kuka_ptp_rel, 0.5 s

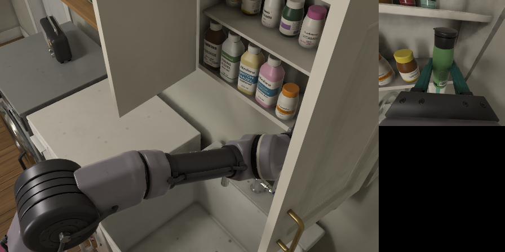R joints -31 25 0 84 141 7 35, 928 345 568, 80 55 -25, 56 -83 0, 40. Camera 638 -260 1204, -6 69 -72, 100 9 0

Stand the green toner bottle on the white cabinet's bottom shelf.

PTP_REL {A1 4.27, A2 7.61, A3 7.48, A4 -11.27, A5 -2.55, A6 -5.68, A7 2.05}
GRIP(0.9)
